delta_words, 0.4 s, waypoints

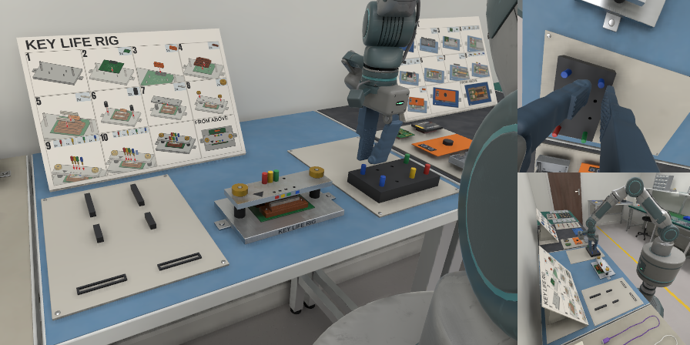R 226 334 745, 0 100 1, -47 -1 88, 20. Base. Camera 396, 1 45 89, 100 -2 0

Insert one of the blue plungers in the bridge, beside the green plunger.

R right 1 down 25 near 1 tipaway 0 B500500500
